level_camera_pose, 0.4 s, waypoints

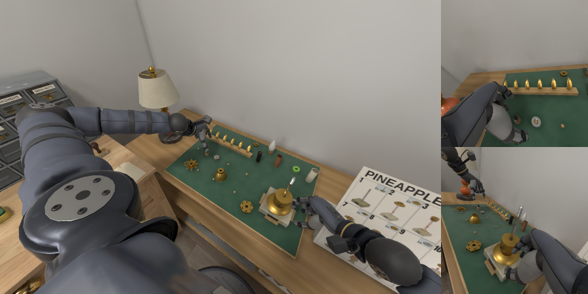R 243 505 202, -38 90 23, 7 -22 97, 19, tips 15 21 125, 15 67 126, 6 43 75, -10 40 66, -22 39 60. L -56 501 532, 35 94 -4, -10 0 -99, 52, tips 15 -1 124, 15 -93 126, 6 -44 74, -10 -40 66, -22 -39 59. Base. Camera 612, 0 71 70, 100 0 0
R561626300462590523507478597019t500500500i500500500m500500500r500500500l500500500 L486625383535594496490500401052t500500500i500500500m500500500r500500500l500500500 B500500500

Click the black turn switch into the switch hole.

R559635300461589522507479598007t500508500i500491500 L479634387534594496489500401052t500499500
